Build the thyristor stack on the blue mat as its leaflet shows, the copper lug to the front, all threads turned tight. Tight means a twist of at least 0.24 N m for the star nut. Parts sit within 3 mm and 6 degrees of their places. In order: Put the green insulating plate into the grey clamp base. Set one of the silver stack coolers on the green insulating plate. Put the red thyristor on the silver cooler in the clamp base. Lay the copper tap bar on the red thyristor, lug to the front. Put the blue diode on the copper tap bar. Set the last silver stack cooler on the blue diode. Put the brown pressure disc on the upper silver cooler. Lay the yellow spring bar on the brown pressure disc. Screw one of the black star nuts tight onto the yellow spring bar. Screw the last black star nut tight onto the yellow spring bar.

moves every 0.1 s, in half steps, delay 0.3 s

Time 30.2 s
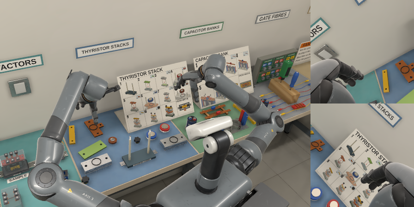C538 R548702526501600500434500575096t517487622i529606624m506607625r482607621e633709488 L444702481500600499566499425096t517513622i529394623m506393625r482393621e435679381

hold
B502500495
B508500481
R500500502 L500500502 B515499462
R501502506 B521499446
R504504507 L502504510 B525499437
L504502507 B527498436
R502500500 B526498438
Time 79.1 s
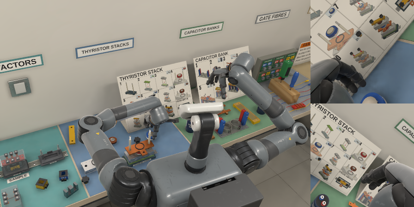C538 R583702537500600500460500592096t517487622i529606623m506607625r482607621e653708474 L512773533493600498525500403068t517495624i527411625m506411624r487459567e451703458

L500504500t500496500i500504500m500505500
Lt500496500i500504500m500505500
Lt500496500i500504500m500505500
Lt500496500i500505500m500505500
Lt500501500i500505500m500499500
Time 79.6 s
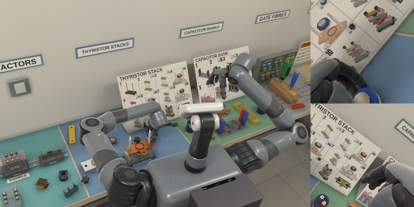C538 R583702537500600500460500592096t517487622i529606623m506607625r482607621e653708474 L512777533493600498525500403054t517489624i527418625m506419624r487459567e451705459

Lt500501500i500501500m500501500
Lt500492499i500502499m500504499r500500499
Lt501483498i500506499m500508498r500500497
Lt502478497i499509499m500509498
L500496500m500509498r500500497
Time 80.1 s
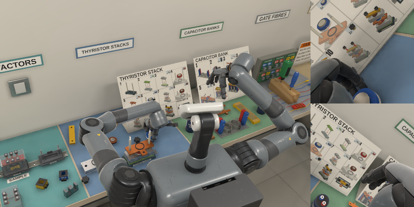C538 R583702537500600500460500592096t517487622i529606624m506607625r482607621e653708474 L512777533493600498525500403050t517488624i526422625m506422624r487459566e451705459

L500480500t501480497i499511499m500511498r500500497
L500456500r500500497
L500428500500498500500r500500497
L500408498500496500500
L498396490500494500500r500499497e490460492
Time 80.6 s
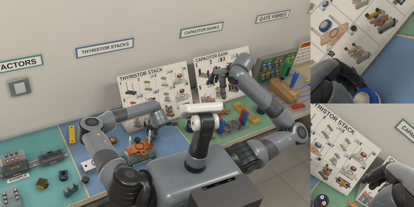C538 R583702537500600500460501592096t517487622i529606624m506607625r482607621e653708474 L512773533493600498525500403047t517486624i526422625m506423625r487459561e451703458

L493396479500490500500e485460487
L487404460500490500500e479454480
L481410443500490500500r500499498
L477418433498492500500
L476422428498492500500
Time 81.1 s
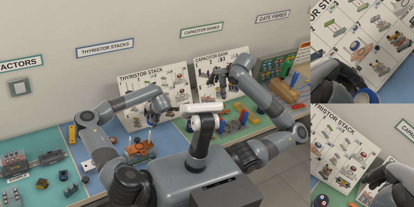C538 R583702537500600500460501592096t517487622i529606623m506607625r482607621e653708474 L510747529493600498532501405047t517486624i526422625m506423625r487458558e447691455

L472436420498490500500
L470452412500490500500
L469484408498490500500
L470512410498488500500
L480548439498490500500
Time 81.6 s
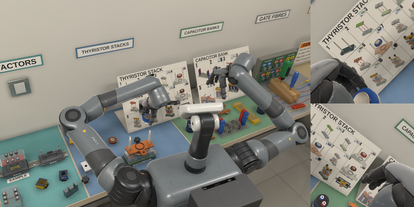C538 R583702537500600500460501592096t517487622i529606623m506607625r482607621e653708474 L504729508494600498539501408047t516486624i526422625m506423625r486458556e437681444

L492574471498492500500
L498576492498492498500
L500562500
L500544500500496500500
L500528498
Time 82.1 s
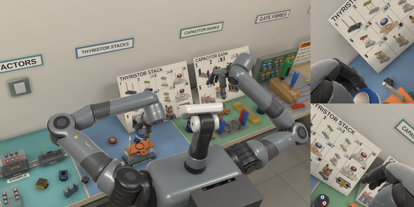C538 R583702537500600500460500592096t517487622i529606623m506607625r482607621e653708474 L499741494494600497547500412047t516486624i526422625m506423625r486458556e432685439

L500514498
hold
hold
hold
L497510503500498500500
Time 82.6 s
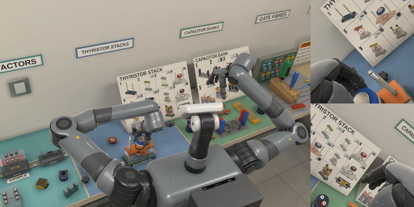C538 R583702537500600500460500592096t517487622i529606623m506607625r482607621e653708474 L499749495494600497549500413047t516486624i526422625m506423625r486458556e432688440

L492522508500496500500
L492524508
L493520506
L497516503
L500514500500498500500
L500512500t502479496m500511497
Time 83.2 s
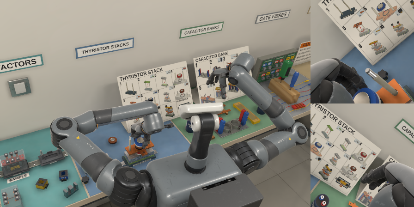C538 R583702537501600500460501592096t517487622i529606624m506607625r482607621e653708474 L498753496494600497550500414047t516486624i526422625m506423625r486458556e432691441

L500512500
hold
hold
Lt502484498i499507499m500508498
Lt500495500i500503500m500503500
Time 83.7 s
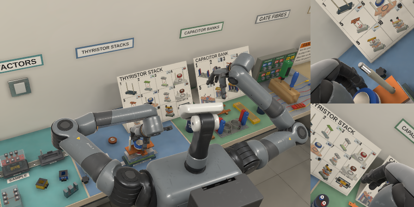C538 R583702537500600500460500592096t517487622i529606624m506607625r482607621e653708474 L497757496494600496551500414047t517486624i526422625m506423625r486458556e432692441

L500500500t500501500i500499500m500499500
L500496500t500501500i500499500m500499500
L500482498t500501500i500498500m500498500
L498462498i500499500m500499500
L491434496500500498500t500503500i500496500m500496500
L480412494t500508500i501491500m500491500r500501505
L471402490502500498500i501491500m500491500r500503506
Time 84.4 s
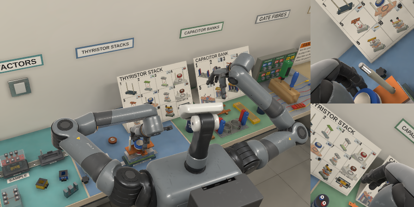C538 R583702537500600500460501592096t517487622i529606623m506607625r482607621e653708474 L497755496494600496551500414051t517488624i527420625m506421625r486458556e432692441

L462406488r500502507
L440442481502500498500r500501506
L421488475
L417536476500500498500
L425568478502500498500
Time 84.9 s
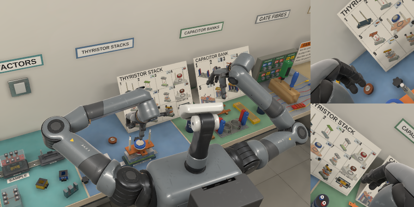C538 R583702537500600500460500592096t517487622i529606623m506607625r482607621e653708474 L490731494496600498551500414068t517496624i527411625m506411625r487460563e425681427

L432582478
L434582478
L432580478502500498500
L432580478r500500501
L436576479502498498500
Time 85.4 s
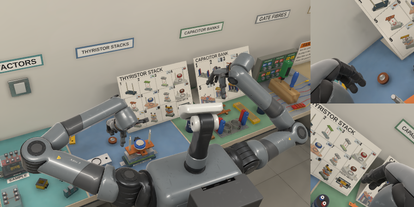C538 R583702537500600500460500592096t517487622i529606624m506607625r482607621e653708474 L470745487498600498551500414069t516496624i527410625m506411625r487460566e418687404

L445568482
L458550487
L472532492
L487516495
hold
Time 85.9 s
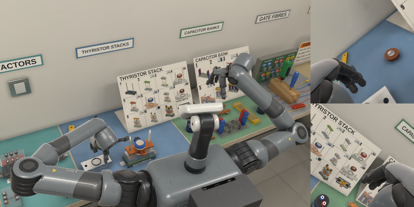C538 R583702537500600500460500592096t517487622i529606623m506607625r482607621e653708474 L453765482500600499552499414069t516496624i527410625m506411625r487460567e417689390

hold
hold
hold
L499510504502500500500
L498522509
L500528508
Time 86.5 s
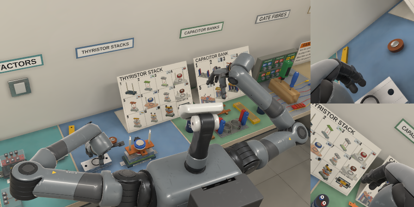C538 R583702537500600500460500592096t517487622i529606624m506607625r482607621e653708474 L451768481500600499552500414069t516496624i527410625m506411625r487460567e417690389

L499530504t500498500i500501500m500503500
L500530500t500496500i500503500m500505500
L502524498t500496500m500505500
L500514498t500496500i500503500m500505500
Lt500496500i500504500m500505500
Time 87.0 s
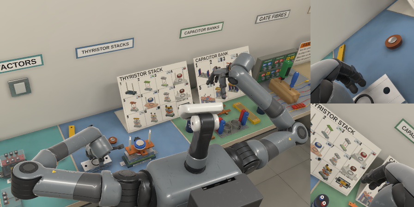C538 R583702537500600500460500592096t517487622i529606623m506607625r482607621e653708474 L450775482500600500552500414066t517495624i527411625m506414625r487460567e416693392

Lt500496500m500505500
Lt500496500i500504500m500500499
Lt500496500i500504500
Lt500501500i500504500m500499500
Lt500501500i500500499
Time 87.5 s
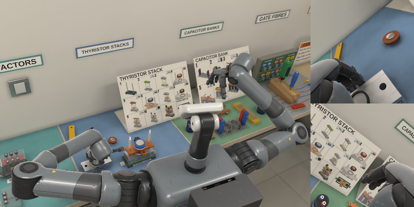C538 R583702537500600500460500592096t517487622i529606623m506607625r482607621e653708474 L450777482500600500552500414055t517489624i527417625m506419625r487460567e416694393

Lt501489499i500505499m500506499r500500498
Lt502477497i499511499m500511498r500500497
Lt502469494i499515499m500514497r500500497
L500496500i499515498m500514497r500500497
L500482500t502469493i499517497m500516496r500500497
L502460502r500500497
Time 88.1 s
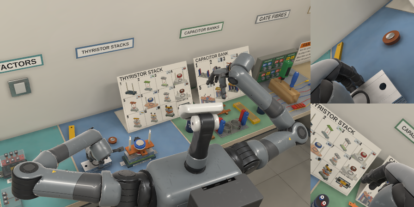C538 R583702537500600500460500592096t517487622i529606623m506607625r482607621e653708474 L450777482500600500552500414051t517486624i527420625m506419624r487460564e416694393

L509434504r500500497
L520414506
L527402510t504469493i499516498r500499497
L534402513e504472509
L536404513e506470517
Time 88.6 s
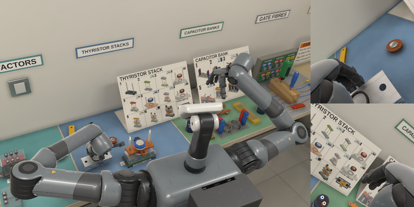C538 R583702537501600500460501592096t517487622i529606623m506607625r482607621e653708474 L452765483500600500552500415050t516486624i527420624m506420624r487460560e417690390

L538404514500502498500r500499499
L542406515
L551414519
L567436524r500499499
L581460531
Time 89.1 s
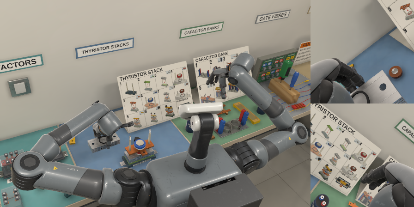C538 R583702537501600500460501592096t517487622i529606624m506607625r482607621e653708474 L462739487501600500551500414050t516486624i527420625m506420624r487458557e418683395

L585482532
L580496529
L566504522
L551504517
L536502513
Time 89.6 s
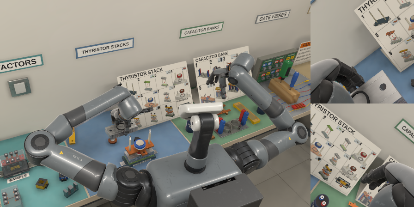C538 R583702538501600500460501592096t517487622i529606623m506607625r482607621e653708474 L482730495501600500551500414050t516486624i527420625m506420624r486457556e422682419

L524500507500502500500
L511498504
hold
hold
hold
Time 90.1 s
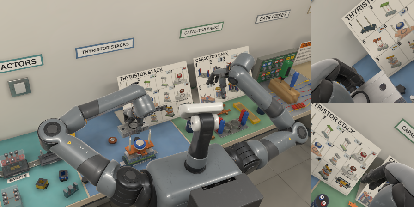C538 R583702537501600500460501592096t517487622i529606623m506607625r482607621e653708474 L491731498500600500551500414050t516486624i527420625m506420624r486457556e427683430

hold
L516500497
L532504495
L538506496500502502500
L532508495
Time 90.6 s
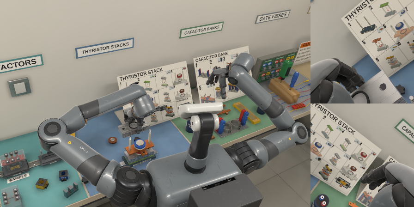C538 R583702537501600500460501592096t517487622i529606623m506607625r482607621e653708474 L492731498501600500551500414050t516486624i527420625m506420624r486457556e427683431

L520512496
L508514498
L502516498
L500520498
L500524500
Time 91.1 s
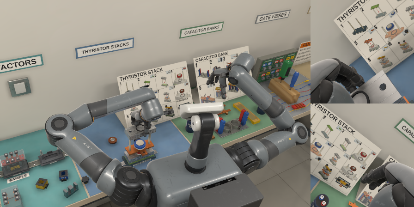C538 R583702537500600500460501592096t517487622i529606624m506607625r482607621e653708474 L499735497500600500550500413050t516486624i527420625m506420624r486457556e430684436

L500526500
L500530500
L500536498
L500534500
L502526500
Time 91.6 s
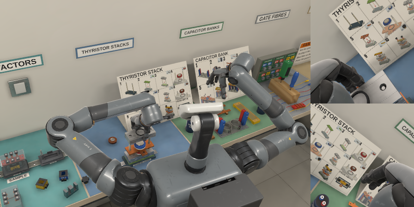C538 R583702537500600500460500592096t517487622i529606624m506607625r482607621e653708474 L499742497500600500550500413050t516486624i527420625m506420624r486457556e430687437

L502520498
L500518498t503476496i499512499m500511498
Lt501492500i500504500m500504500
Lt500501500i500499500m500499500
Lt500501500i500499500m500499500
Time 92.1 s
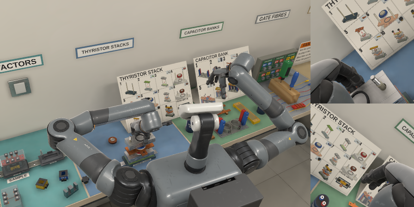C538 R583702537500600500460500592096t517487622i529606623m506607625r482607621e653708474 L499750497500600500550500413050t516487624i527420625m506420624r486457556e430690438

L500502500t500501500i500498500m500498500
Lt500501500i500498500m500498500
Lt500506500i501495500m500495500r500501502
Lt501507500i501494500m500494500r500501505
Lt501504500i500497500m500497500r500502506
L500496500i500499500r500502506
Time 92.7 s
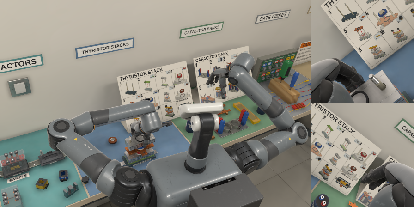C538 R583702537500600500460500592096t517487622i529606624m506607625r482607621e653708474 L499750497500600500550500413057t516490624i527417625m506417625r486457556e430690438

L500480500r500501505
L495462503t500499500i500502500m500503500r500500504
L471452519500496500500t500496500i500504500m500504500
L447454536500492500500m500504500
L425466551500488500500t500496500
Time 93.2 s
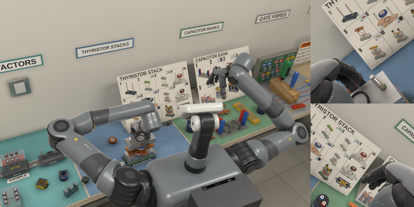C538 R583702537500600500460500592096t517487622i529606623m506607625r482607621e653708474 L499748497500600500550500413066t517495624i527413625m506413625r487460565e430688438

L417486558500486500500t500499500
L418518555500486500500t500492499i500504499m500505499r500500498
L427548549500486500500t500500499i500500499m500501500r500500501
L440574542500486500500t500501500i500499500m500499500r500500501
L453588535500486502500t500503500i500499500r500500501
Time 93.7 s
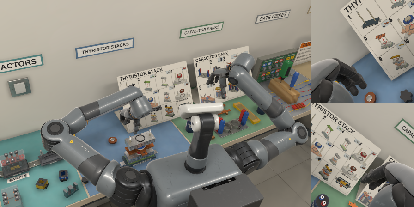C538 R583702537500600500460500592096t517487622i529606624m506607625r482607621e653708474 L482740509500600500558500418057t517490624i527417625m506417625r487460566e426687431

L461586527502488502500
L464578524502490500500
L475558518502492500500
L482538510500494500500
L493518504
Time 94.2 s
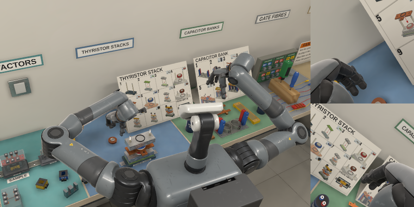C538 R583702537500600500460500592096t517487622i529606624m506607625r482607621e653708474 L467760519500600500567500426056t517490623i527417624m506417624r487460567e426697434

hold
L500500500
hold
L498502500
L497512503502500502500
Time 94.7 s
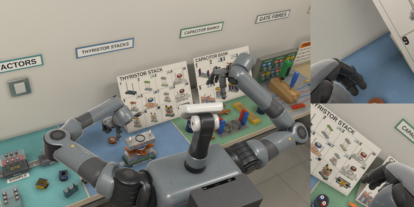C538 R583702537500600500460500592096t517487622i529606624m506607625r482607621e653708474 L464767521500600499570500428056t517490623i527417624m506417624r487460567e426699434

L495524507
L497534505
L498536502500498500500t500496500i500503500m500503500
L500536500t500495500i500502500m500502500
L498530500t501488499i500506500m500505499r500500498
L500516498t500498500i500501500m500501500r500500499
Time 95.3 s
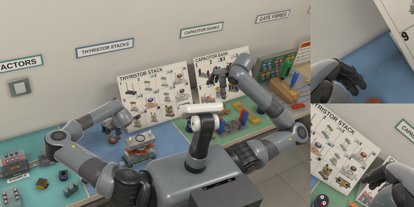C538 R583702537500600500460500592096t517487622i529606623m506607625r482607621e653708474 L463773522499600500570501429056t517490623i527418624m506417624r487460567e427702436

Lt500492499i500505500m500505499r500500498
L500500500t499504501i500499501m500500501r500500501
hold
Lt500505501i500498500
Lt500498500i500504500m500503500
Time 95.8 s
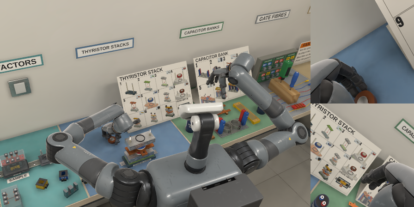C538 R583702537500600500460500592096t517487622i529606623m506607625r482607621e653708474 L463778522499600501570501429041t517480623i526423624m506423624r487460565e427704436

L500504500500502500500t500495500i499506500m500506500
hold
Lt501495500i499506500m500506500
L498506500t501499500i500502500m500501500
Lt501495499i500503499m500502499r500500499
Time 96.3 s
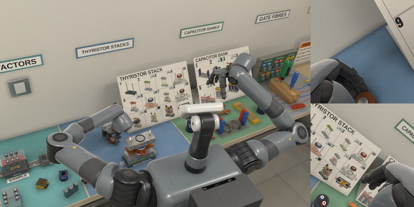C538 R583702537500600500460500592096t517487622i529606624m506607625r482607621e653708474 L463778522500600500570501428040t516483624i526426625m506426625r487460567e427704436

Lt501490498i500504498m500503498r500500497
L500506498500500500500t501487498i500505499m500505498
Lt501488498m500504499r500500497
L498504500r500500497
Li500505499r500500497
L498502500r500500497
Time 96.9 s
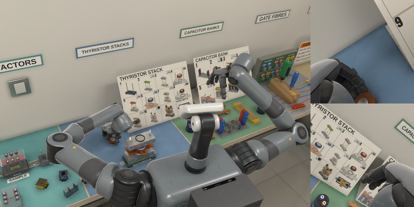C538 R583702537500600500460500592096t517487622i529606624m506607625r482607621e653708474 L463778522500600500570500428038t517482623i526428625m506428624r487460564e427704436

L498486500
L500464500r500499497
L514436491500504500500
L528420477500508500500
L542414466500510500500m500505499r500499499
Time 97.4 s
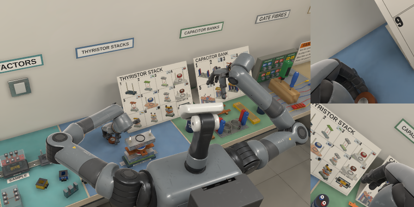C538 R583702537500600500460501592096t517487622i529606624m506607625r482607621e653708474 L463776522500600500570500428038t517481623i526428625m506427624r487460559e427703435

L547414463500512500500
L549416460498512500500
L551416460498512500500
L556422457500514500500
L561434452500514500500
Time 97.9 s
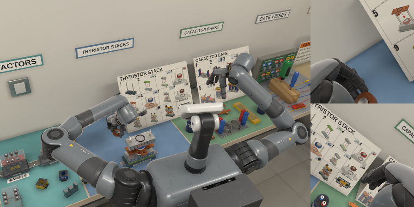C538 R583702537500600500460500592096t517487622i529606624m506607625r482607621e653708474 L472755514500600501564501423038t517481623i526428625m506427625r487458557e425692432

L564456449498512500500
L564476449498512498500e513478511
L557492454498510498500
L545500463500508500500
L533500474
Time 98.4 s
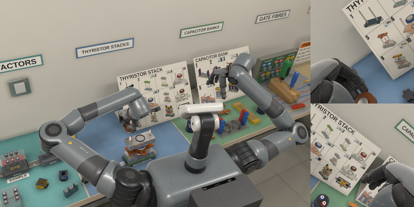C538 R583702537500600500460500592096t517487622i529606624m506607625r482607621e653708474 L486738503499600501555501416038t517481623i526428625m506427625r487458557e427686431

L523500483500504500500
L510500492498502498500
hold
hold
L500500500
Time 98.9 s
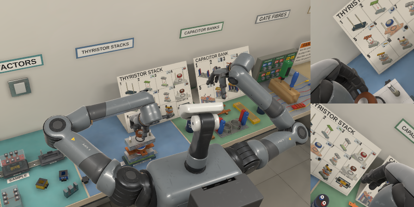C538 R583702537500600500460500592096t517487622i529606623m506607625r482607621e653708474 L498738494500600500549501413038t517481623i526428625m506427625r487458557e429683435

hold
L498506502
L498514509500498502500
L498520511
L498518509t500489498r500499499
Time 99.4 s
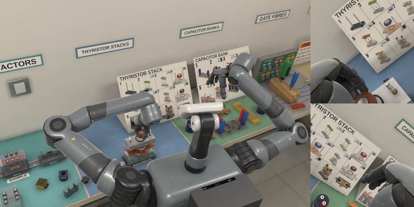C538 R583702537500600500460500592096t517487622i529606623m506607625r482607621e653708474 L498738494500600500549500413038t517481623i526428625m506427625r487458557e429684435

L499516504
L500514502
L500514500
L500514500
L500510500500500502500
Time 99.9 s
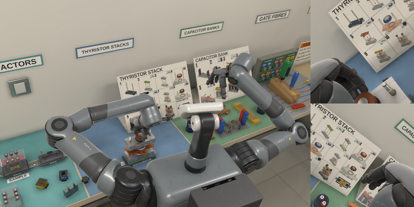C538 R583702537500600500460500592096t517487622i529606623m506607625r482607621e653708474 L498743496499600500550500413037t516481623i526428625m506427625r486457556e430686436

hold
hold
Lt501492499i500504499m500504499
L500498500t500497500i500501500m500501500
Lt500501500i500499500m500499500
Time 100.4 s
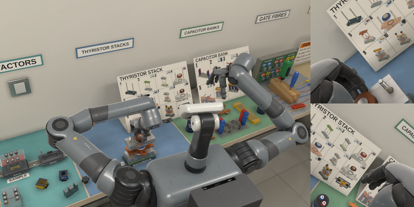C538 R583702537500600500460500592096t517487622i529606623m506607625r482607621e653708474 L498745496498600500550501413037t516481623i526428625m506427625r486457556e430686437

L500496500t500501500i500499500m500499500
L500486498t500502500i500498500m500498500
L500474498t500502500i500498500m500498500
L500456500t500505500i501494500m500493500r500501502
L500446500t501504500i501494500r500501505
L500450500r500501505
